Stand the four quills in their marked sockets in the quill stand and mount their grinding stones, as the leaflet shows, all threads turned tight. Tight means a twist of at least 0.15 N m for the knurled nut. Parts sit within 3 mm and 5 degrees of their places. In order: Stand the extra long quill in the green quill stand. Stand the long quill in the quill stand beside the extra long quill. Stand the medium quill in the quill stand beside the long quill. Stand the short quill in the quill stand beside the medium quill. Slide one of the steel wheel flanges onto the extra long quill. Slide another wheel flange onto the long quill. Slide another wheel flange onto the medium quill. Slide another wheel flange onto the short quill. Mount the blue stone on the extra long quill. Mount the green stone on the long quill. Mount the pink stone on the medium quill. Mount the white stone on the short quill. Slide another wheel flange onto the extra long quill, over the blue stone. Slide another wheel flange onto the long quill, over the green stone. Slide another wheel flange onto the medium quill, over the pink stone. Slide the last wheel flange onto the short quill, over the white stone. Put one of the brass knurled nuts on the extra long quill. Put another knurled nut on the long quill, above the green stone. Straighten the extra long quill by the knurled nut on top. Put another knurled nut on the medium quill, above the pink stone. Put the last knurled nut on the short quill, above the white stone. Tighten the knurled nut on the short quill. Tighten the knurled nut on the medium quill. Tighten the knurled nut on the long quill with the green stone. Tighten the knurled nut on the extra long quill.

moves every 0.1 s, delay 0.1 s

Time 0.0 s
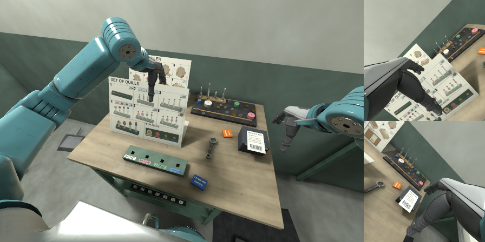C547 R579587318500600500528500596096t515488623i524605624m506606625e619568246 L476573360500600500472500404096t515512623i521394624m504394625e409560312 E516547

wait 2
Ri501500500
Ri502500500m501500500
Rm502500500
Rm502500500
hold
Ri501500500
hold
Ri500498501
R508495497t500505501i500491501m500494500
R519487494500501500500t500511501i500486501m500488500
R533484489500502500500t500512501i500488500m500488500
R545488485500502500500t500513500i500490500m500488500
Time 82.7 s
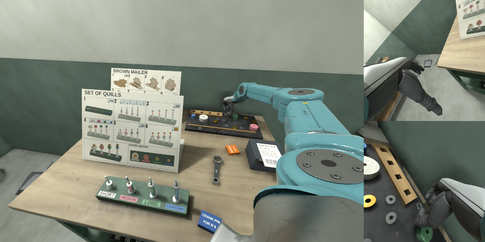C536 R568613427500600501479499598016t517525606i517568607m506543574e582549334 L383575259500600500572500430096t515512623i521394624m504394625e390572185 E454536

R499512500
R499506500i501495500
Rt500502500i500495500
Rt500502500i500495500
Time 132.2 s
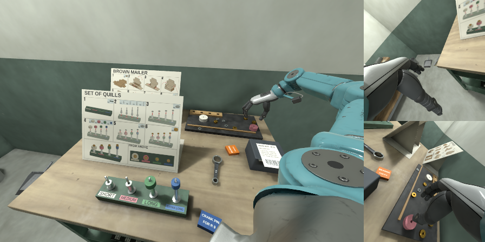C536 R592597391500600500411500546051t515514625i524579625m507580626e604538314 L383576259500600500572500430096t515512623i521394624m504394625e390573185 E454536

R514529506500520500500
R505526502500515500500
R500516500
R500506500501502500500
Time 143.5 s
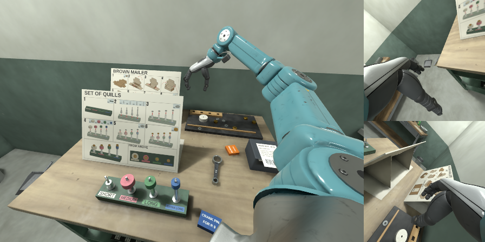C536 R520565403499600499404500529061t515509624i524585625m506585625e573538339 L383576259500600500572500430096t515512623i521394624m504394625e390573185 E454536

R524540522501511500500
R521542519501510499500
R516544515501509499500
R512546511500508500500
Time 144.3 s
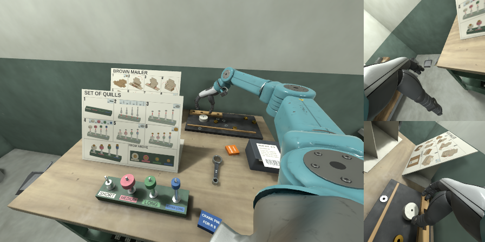C536 R531602414500600500415500553061t515509624i524585625m506585625e577547337 L383576259500600500572500430096t515512623i521394624m504394625e390572185 E454536

R500519500
R499507500
hold
hold
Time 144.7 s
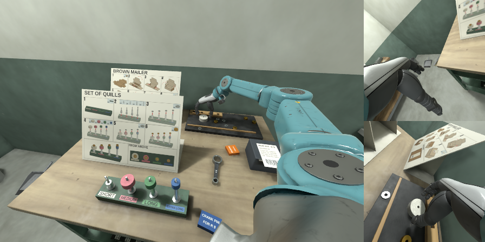C536 R531607414500600500416500555061t515509624i524585625m506585625e577549337 L383576259500600500572500430096t515512623i521394624m504394625e390572185 E454536

R501508500t500503500i500497501m500497500
R501515500t500505500i500494501m500495500
R500513500i500495500m500495500
R500506500t500504500i500495500m500495500
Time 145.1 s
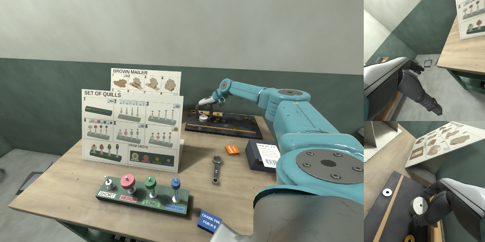C536 R531611414500600500416500554054t515512624i524581626m506581626e576550337 L383576259500600500572500430096t515512623i521394624m504394625e390572185 E454536

Rt500504500i500495500m500495500
Rt500504500i500495500m500495500
Rt500504500i500494500m500495500
Rt500499500i500499500m500494500
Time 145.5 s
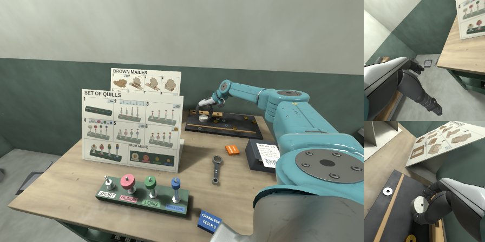C536 R531612414500600500416500555045t515515625i524575626m506575626e576551337 L383576259500600500572500430096t515512623i521394624m504394625e390572185 E454536

Rt500504499i500498499m500498499
Rt501511499i499495499m500497499
Rt501518498i499493499m500495498
R500498500500499500500t501517497i499492499m500494498
R500487499500494500500t501517497i499490498m500492498
R499473497500487500500
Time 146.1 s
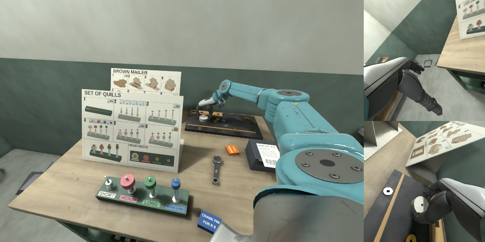C536 R531611413500600500415500553043t515517624i524575626m506574625e576550337 L383576259500600500572500430096t515512623i521394624m504394625e390572185 E454536

R498464487500479500500
R496464475500472500500e504487499
R495471462500469500500
R493479453500469500500
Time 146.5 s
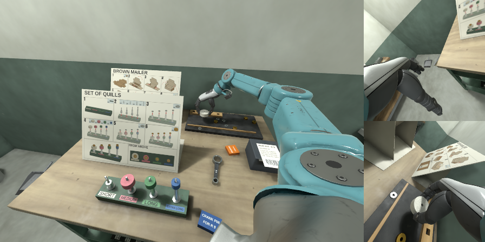C536 R530599408500600500404500528043t515517624i524574625m507574625e576547337 L383576259500600500572500430096t515512623i521394624m504394625e390572185 E454536

R492487447499469500500
R492492444499469500500
R492494443499470500500
R492494442499471500500
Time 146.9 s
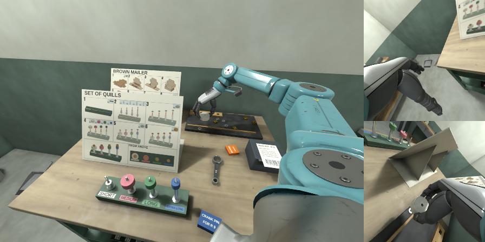C536 R527592384500600501403500478042t515517624i524574625m507574625e586543331 L383576259500600500572500430096t515512623i521394624m504394625e390573185 E454536

R492495442499473500500
R491495443498474500500
R489494443498474500500
R487494443499475500500
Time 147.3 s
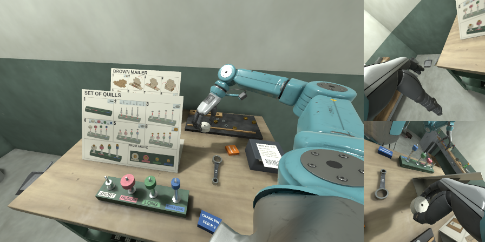C536 R523590363500600501416501446042t515517624i524574625m507574625e591542328 L383576259500600500572500430096t515512623i521394624m504394625e390573185 E454536

R484494444499477500500
R481493446499478500500
R475493448499479500500
R470492450499481500500
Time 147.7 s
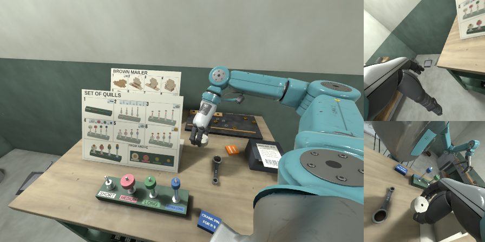C536 R516587337500600501443501418042t515517624i524574625m507574625e589542330 L383576259500600500572500430096t515512623i521394624m504394625e390573185 E454536

R465492455499482500500e467507522
R460492460499483500500e456506525
R454491467499485500500e444506526
R450491474499486500500e438506523
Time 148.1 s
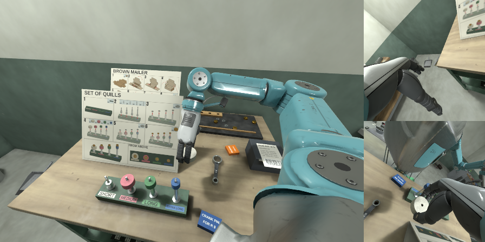C536 R500583319500600501466501406042t515517624i524574625m507574625e571545340 L383576259500600500572500430096t515512623i521394624m504394625e390573185 E454536

R447492482499487500500e434504518
R445492488500489500500
R444492492500490501500
R444492495500490501500
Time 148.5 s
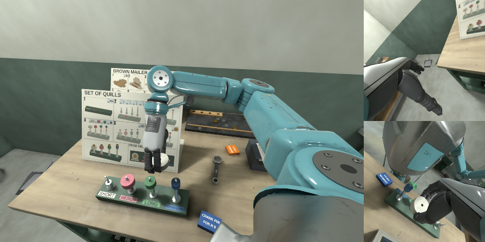C536 R477579312501600500484500401042t515517624i524574625m507574625e542546345 L383576259500600500572500430096t515512623i521394624m504394625e390572185 E454536

R444493497500491501500
R445495497500492501500
R448501497500493501500e445494483
R453507498500494501500
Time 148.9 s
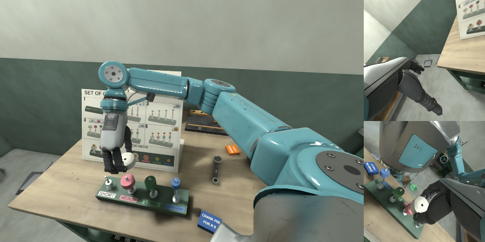C536 R454577310501600499497499400042t515517624i524574625m507574625e516544340 L383576259500600500572500430096t515512623i521394624m504394625e390572185 E454536

R464517499501494501500
R475526499501495501500
R487529500501496501500
R496527501500497501500
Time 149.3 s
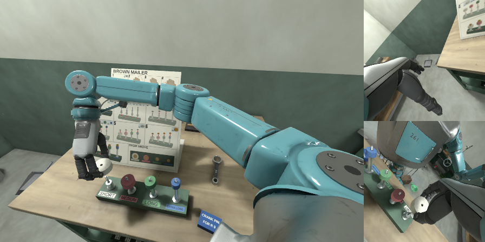C536 R440586309500600500506500400042t515517624i524574625m507574625e503548333 L383576259500600500572500430096t515512623i521394624m504394625e390573185 E454536

R500516501500498500500t503517497
R500506501
hold
hold
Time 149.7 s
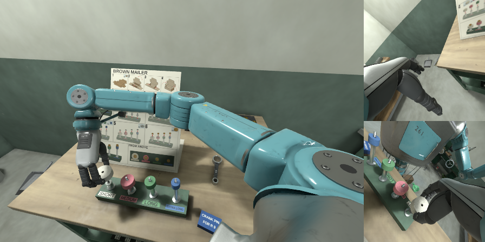C536 R439591310500600500508500400043t516517624i524574625m507574625e503550333 L383576259500600500572500430096t515512623i521394624m504394625e390573185 E454536

hold
hold
R499500499
R499502499
R500505500t500517497
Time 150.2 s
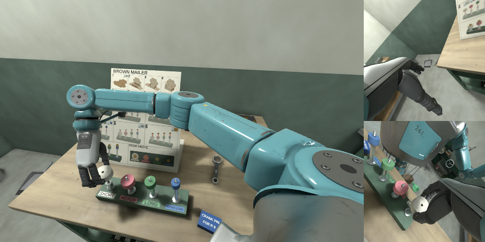C536 R439592309500600500508500400042t516517624i524574625m507574625e502550333 L383576259500600500572500430096t515512623i521394624m504394625e390573185 E454536

R500506500
R500506500
R500506500
R500506500
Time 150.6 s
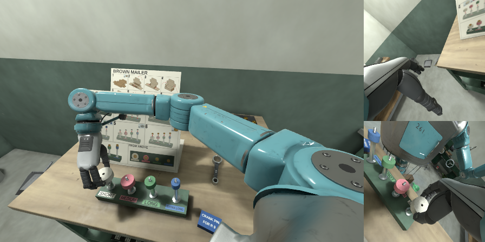C536 R439594309500600500508500400042t515517624i524574625m507574625e503551333 L383576259500600500572500430096t515512623i521394624m504394625e390573185 E454536

R500505500
R500505500
R500506500
R500506500e501500501
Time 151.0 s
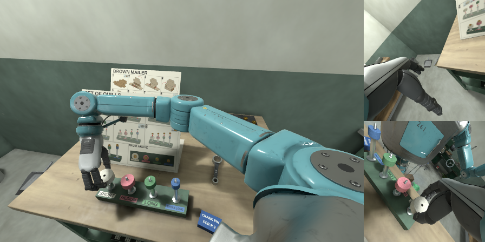C536 R439597309500600500508500400042t515517624i524574625m507574625e503552332 L383576259500600500572500430096t515512623i521394624m504394625e390573185 E454536

R500505500e501499501
R500505500
R500506500
R500506500
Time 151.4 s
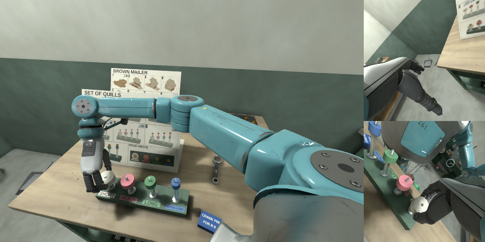C536 R439599309500600500508500400042t515517624i524574625m507574625e503553332 L383576259500600500572500430096t515512623i521394624m504394625e390572185 E454536

R500505500
R500503500
hold
hold
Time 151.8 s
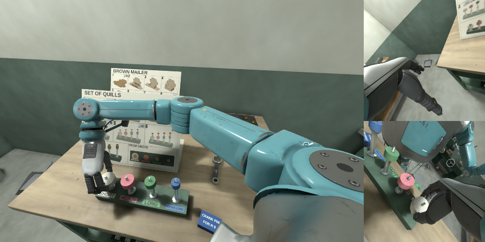C536 R439601309500600500508500400042t515517624i524574625m507574625e503554332 L383576259500600500572500430096t515512623i521394624m504394625e390572185 E454536

R500499500t501514498i499493499m499494498
R500498500t500505500i500497500m500497500
R500496500t500499500i500501500m500501500
R500494500t500499500i500501500
R500484500t500499500i500502500m500502500
R500477500t500498500i500502500m500502500
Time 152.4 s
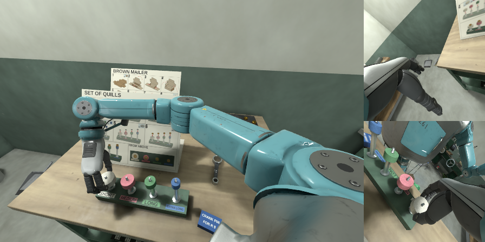C536 R439599309500600500508500400046t515515625i524576626m506575626e503552332 L383576259500600500572500430096t515512623i521394624m504394625e390572185 E454536

R500483500t500496500i500505500m500506500
R500494500t500494500i500508500m500509500
R500499500
hold
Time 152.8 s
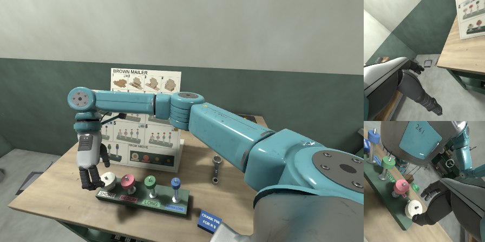C536 R439593309500600500508500400058t515510625i524582626m506583626e503550333 L383576259500600500572500430096t515512623i521394624m504394625e390572185 E454536

hold
Rt500498500i499504500m500495498
Rt500491501i496510501m499481489
Rt500484500i494515500m499463469
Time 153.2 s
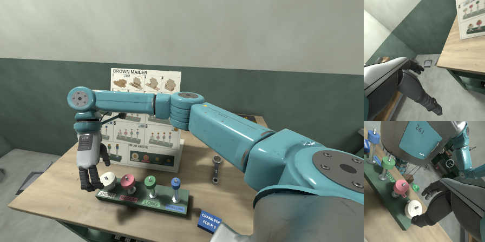C536 R439593309500600500508500400062t515507625i524587626m506581624e503550333 L383576259500600500572500430096t515512623i521394624m504394625e390572185 E454536

Rt500483498i494513499m500467461
Rt501488497i495510497m501481463
Rt500494498
hold
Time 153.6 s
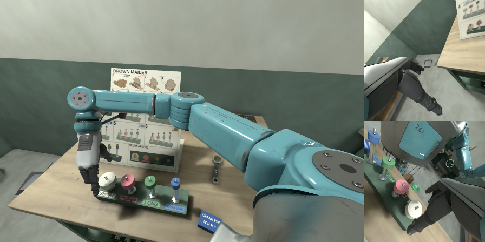C536 R439593309500600500508500400069t515489623i516603625m506544580e503550333 L383576259500600500572500430096t515512623i521394624m504394625e390572185 E454536

Rm500500497
hold
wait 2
R500482500500511500500t500508501i499498500
R500464501500523500500t500514501i499493500e520482513
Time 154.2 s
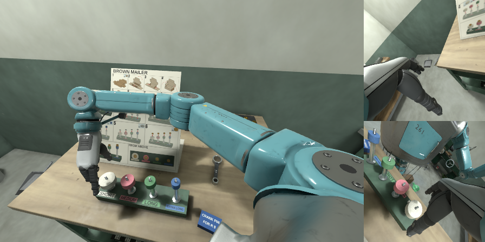C536 R439590309501600500502500400067t515490623i515600626m506543574e504549334 L383576259500600500572500430096t515512623i521394624m504394625e390572185 E454536

R502451505500530501500t501515500i500491500
R505448511500531500500t500513493i500493498
R508449520499532500500t500513486i500491491
R510453528499532500500t500511484i500488483
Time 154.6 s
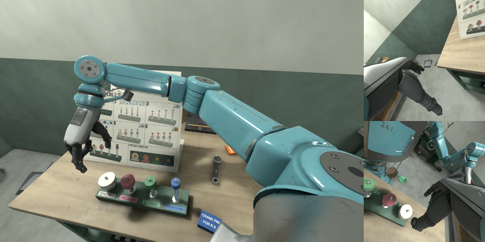C536 R441569314500600500458500409041t515509617i515587623m506543574e516539340 L383576259500600500572500430096t515512623i521394624m504394625e390572185 E454536

R513460536500532500500t501509489i501489484e534477509
R516466542500532500500t501511495i501491491
R518473547500532500500t501508499i501493498
R518478549500532500500t500502499i500497499m500500499
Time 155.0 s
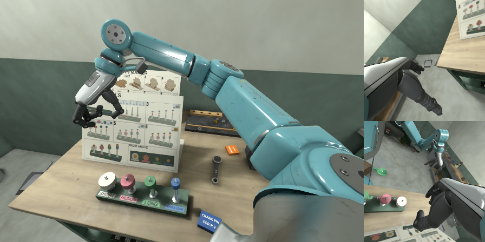C536 R447554331500600500421500439022t517522607i516573608m506543574e530532343 L383576259500600500572500430096t515512623i521394624m504394625e390573185 E454536

R518483551500532500500t500498500i500498500m501500500
R519486552500532500500t500500499i500497500m500500501e527492501
R521490552500532500500t500502500m500500501e526492500
R522492551501532500500i500499500e524493499
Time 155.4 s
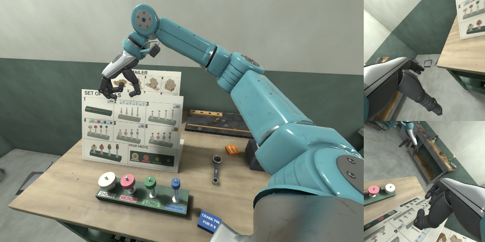C536 R455548353500600499402500482020t517522606i517570608m506543575e541528344 L383576259500600500572500430096t515512623i521394624m504394625e390573185 E454536

R525494550501532500500t500503500i500496499m500500499
R529496549501532500500t500501500i500499500
R532500547500532500500t500501499i500498499
R535502544500532500500t501500500i500501500
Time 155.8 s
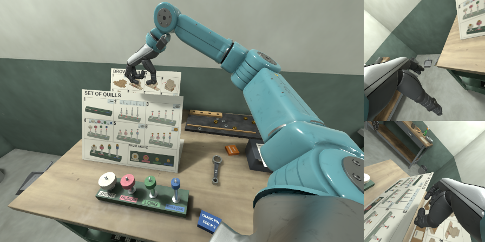C536 R467546374500600499404500529016t516524606i517568607m506543574e551527343 L383576259500600500572500430096t515512623i521394624m504394625e390573185 E454536

R539505541501532500500m500500501
R542507538501532499500e525502496
R544510533500531499500e525503496
R546513530500532500500e524506495
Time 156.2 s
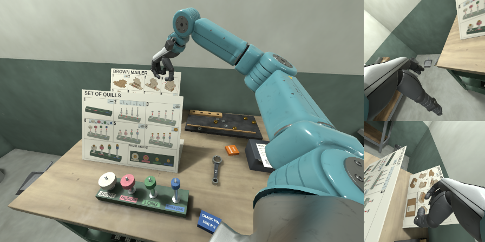C536 R482549389500600500424500565017t517525606i517569607m506543575e558529342 L383576259500600500572500430096t515512623i521394624m504394625e390573185 E454536

R547516526501532500500e524508494
R548517523501532500500e524508493
R550519519500532499500e522508493
R551521516500532499500e520508493
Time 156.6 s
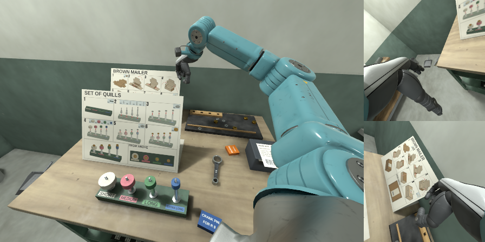C536 R506557401500600500468500595017t517525606i517569607m506543575e571532339 L383576259500600500572500430096t515512623i521394624m504394625e390573185 E454536

R550522515500532500500
R549523514500532500500
R548525513500532500500
R545528512500532499500
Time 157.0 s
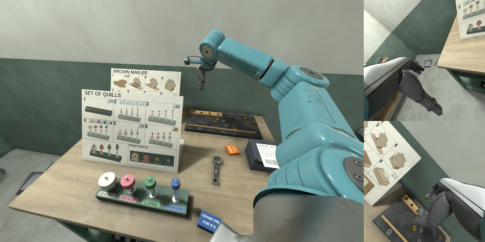C536 R527567407499600500515500599017t517525606i517569607m506543575e578536336 L383576259500600500572500430096t515512623i521394624m504394625e390573185 E454536

R542531511500532499500
R539533511500532499500
R536536510500532500500
R530539508500532500500
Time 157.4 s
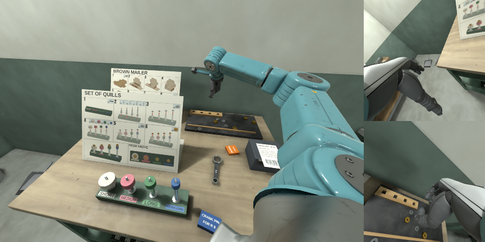C536 R544581412500600500559500581017t517525606i517569607m506543575e578539336 L383576259500600500572500430096t515512623i521394624m504394625e390573185 E454536

R524543506500532500500
R519545505500532499500e477505510
R512546504500532499500e469509512
R506544502501531500500e464514513
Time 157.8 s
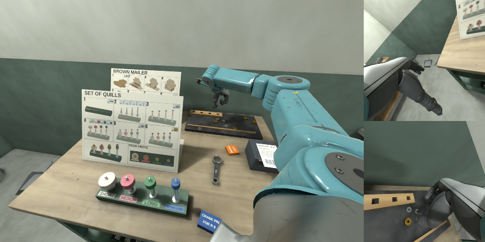C536 R552599414500600500589500545017t517525606i517569607m506543575e568542341 L383576259500600500572500430096t515512623i521394624m504394625e390573185 E454536

R502541500500526500500
R501533500500519500500
R500519500501511499500
hold
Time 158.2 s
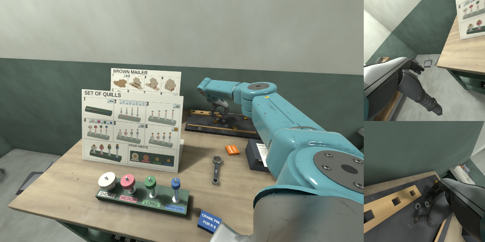C536 R553613414500600500599500517017t517525606i517569607m506543575e556549344 L383576259500600500572500430096t515512623i521394624m504394625e390573185 E454536

R500500500500500500500
hold
hold
R499507500t500503500i500497500
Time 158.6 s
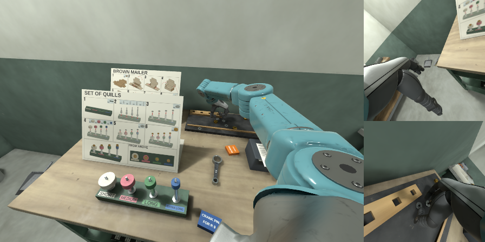C536 R553613414500600500599500517017t517524606i517569607m506543575e556549344 L383576259500600500572500430096t515512623i521394624m504394625e390573185 E454536

R499513500t500505500i500495500
R500512501
R500506501t500503500i500495500
Rt500502500i500495500
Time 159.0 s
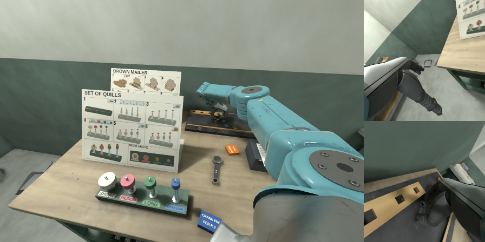C536 R553618414500600500599500517010t517529606i518564608m506543575e554551344 L383576259500600500572500430096t515512623i521394624m504394625e390573185 E454536

Rt500502500i500495500
Rt500502500i500495500
Rt500502500i500499500
Rt500501499i500498499m500500499
R500499499t501502498i501497497m500500497
